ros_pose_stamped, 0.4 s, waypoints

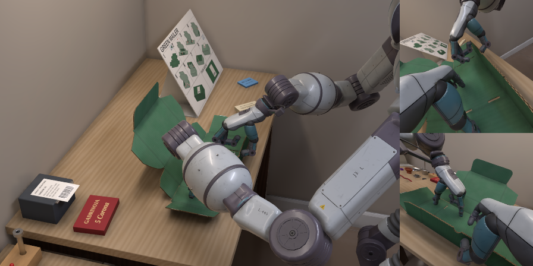R 570 -22 51, 6 26 -96, 99 12 9, 25, tips 25 26 134, 25 89 135, 8 55 93. L 660 93 20, 1 -1 -100, -6 100 -1, 77, tips 22 10 152, 22 -120 155, 8 -54 93. Base. Camera 327 1342 1028, 21 -81 -54, -97 -26 1
right_pose: {position: {x: 0.5697, y: -0.0220, z: 0.0509}, orientation: {x: -0.654, y: -0.744, z: -0.120, w: 0.066}}
right_gripper: {position: 0.0249}
right_thumb: {thumb_x: 0.0253, thumb_y: 0.0264, thumb_z: 0.1341}
right_index: {index_x: 0.0248, index_y: 0.0889, index_z: 0.1353}
right_middle: {middle_x: 0.0080, middle_y: 0.0546, middle_z: 0.0927}
left_pose: {position: {x: 0.6603, y: 0.0928, z: 0.0197}, orientation: {x: -0.031, y: 0.999, z: -0.007, w: 0.006}}
left_gripper: {position: 0.0770}
left_thumb: {thumb_x: 0.0218, thumb_y: 0.0102, thumb_z: 0.1518}
left_index: {index_x: 0.0223, index_y: -0.1205, index_z: 0.1552}
left_middle: {middle_x: 0.0084, middle_y: -0.0540, middle_z: 0.0933}
base: {forward: 0.0000, left: 0.0000, turn_left: 0.000}

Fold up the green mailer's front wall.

right_pose: {position: {x: 0.6157, y: -0.0353, z: 0.0408}, orientation: {x: -0.650, y: -0.742, z: -0.138, w: 0.090}}
right_gripper: {position: 0.0223}
right_thumb: {thumb_x: 0.0227, thumb_y: 0.0296, thumb_z: 0.1324}
right_index: {index_x: 0.0247, index_y: 0.0889, index_z: 0.1353}
right_middle: {middle_x: 0.0085, middle_y: 0.0544, middle_z: 0.0921}
left_pose: {position: {x: 0.6573, y: 0.0944, z: -0.0044}, orientation: {x: -0.032, y: 1.000, z: 0.001, w: 0.000}}
left_gripper: {position: 0.0617}
left_thumb: {thumb_x: 0.0255, thumb_y: 0.0053, thumb_z: 0.1526}
left_index: {index_x: 0.0242, index_y: -0.1093, index_z: 0.1579}
left_middle: {middle_x: 0.0084, middle_y: -0.0540, middle_z: 0.0934}
base: {forward: 0.0001, left: 0.0000, turn_left: 0.000}
